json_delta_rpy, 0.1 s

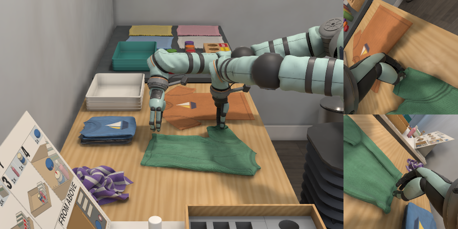R 655 -96 65, 1 5 -100, 21 98 5, 11, tips 13 28 104, 18 51 105, 3 52 105. L 447 -179 28, 1 37 -93, 0 93 37, 0, tips 12 -38 102, 17 -48 105, 4 -47 103. Base. Camera 610 1195 662, 0 -92 -40, -100 0 0

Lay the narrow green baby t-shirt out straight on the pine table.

{"right": {"position": {"x": -0.2, "y": -3.8, "z": -2.9}, "rotation": {"roll": 0.1, "pitch": 0.1, "yaw": 0.5}, "grip": 0.23, "thumb": {"thumb_x": -0.1, "thumb_y": -5.7, "thumb_z": -0.1}, "index": {"index_x": 0.0, "index_y": 5.8, "index_z": -0.1}, "middle": {"middle_x": 0.0, "middle_y": 6.3, "middle_z": -0.2}}}
